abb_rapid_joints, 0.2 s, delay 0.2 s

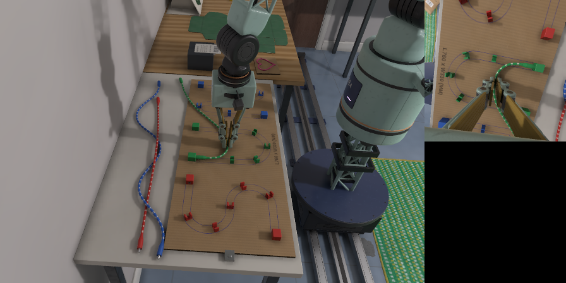R joints -29 46 116 0 18 -64, 630 337 27, 0 0 -100, 100 6 0, 6. Torso joints 162. Camera 677 1101 757, 0 -72 -70, -100 -4 4
MoveAbsJ [-29.4,46.3,115.8,-0.2,18.0,-64.1], vmax, fine, tool0;
g_MoveTo 5.9;
Set_torso [161.6];

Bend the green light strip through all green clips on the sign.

MoveAbsJ [-30.4,44.8,116.5,0.0,18.6,-48.1], vmax, fine, tool0;
g_MoveTo 0.4;
